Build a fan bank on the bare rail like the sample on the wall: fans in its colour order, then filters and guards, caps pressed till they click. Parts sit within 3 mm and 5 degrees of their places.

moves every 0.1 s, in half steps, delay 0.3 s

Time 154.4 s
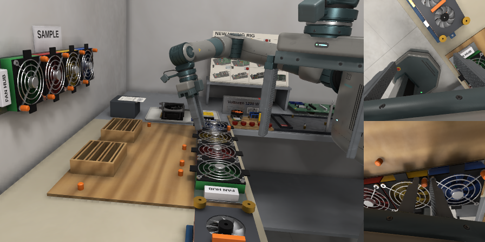C518 R524582493531594486540500592025e560511566 L555541361500600500417500555128e588487284

R500474494
R495452486
R479454458
R460470427e447484430
R444498395e428494400
R435514381
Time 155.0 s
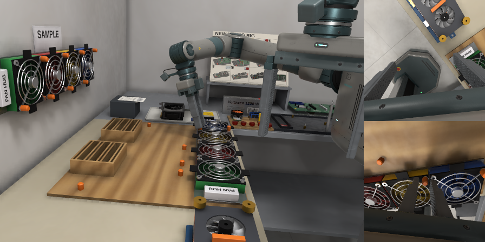C518 R523577491531594486540500592025e559509564 L555541361500600500417500555128e588487284

R442520389
R455518412
R472510446
hold
hold
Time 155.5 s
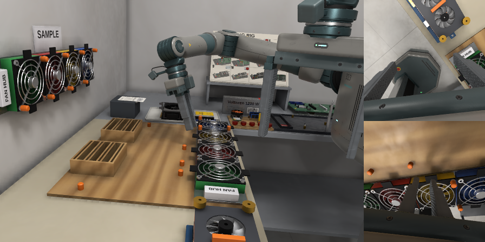C518 R512578472532594487540499592025e546509545 L555541361500600500417500555128e588488284

R500500498
hold
hold
R502526502
R502552502
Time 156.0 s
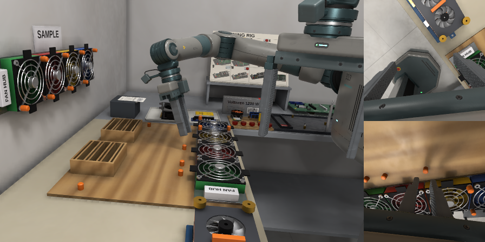C518 R510579468531594486540500592025e544509542 L555541361500600500417500555128e588488284

R502570502
R502568502
R502548502
hold
hold
hold
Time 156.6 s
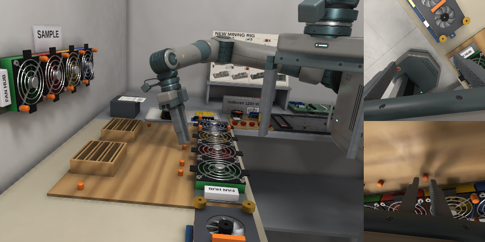C518 R510589468531594486540500592025e543516542 L555541361500600500417500555128e588488284

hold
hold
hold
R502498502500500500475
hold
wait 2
